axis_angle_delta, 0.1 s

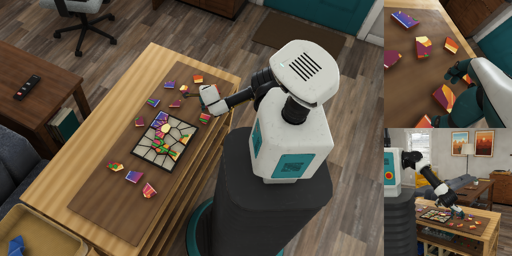R 186 -492 76, 1 -2 -100, -1 -100 2, 68, tips 16 5 125, 24 88 126, 7 88 125, -10 40 66, -21 39 59. Base. Camera 299 522 1428, -3 -54 -84, -100 4 2

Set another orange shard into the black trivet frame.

position: -1.9 -1.9 -0.9; rotation: 0.00 0.04 -1.00 11.3; gripper: 6.8; thumb: 0.0 0.0 0.0; index: 0.0 0.0 0.0; middle: 0.0 0.0 0.0; ring: 0.0 0.0 0.0; little: 0.0 0.0 0.0
base: 0.0 0.0 0.0
